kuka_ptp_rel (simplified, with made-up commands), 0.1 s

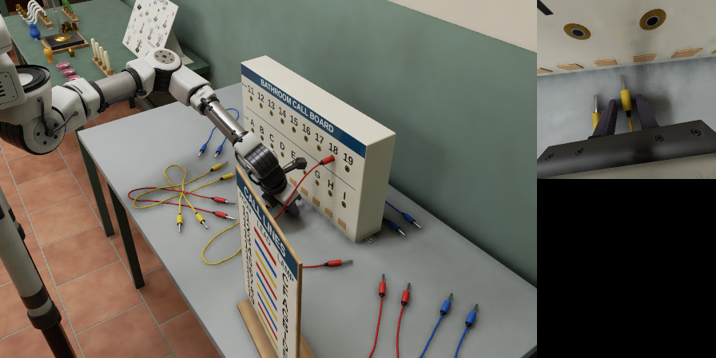R joints -22 90 113 102 -59 -69 -97, 764 -206 15, 42 5 -91, 10 -99 -1, 32. Torso joints 688. Base. Camera 152 -1014 885, 44 66 -60, 82 -57 -2

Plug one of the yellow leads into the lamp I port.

PTP_REL {A1 -0.07, A2 0.11, A3 -0.15, A4 0.12, A5 -0.12, A6 -0.11, A7 0.06}
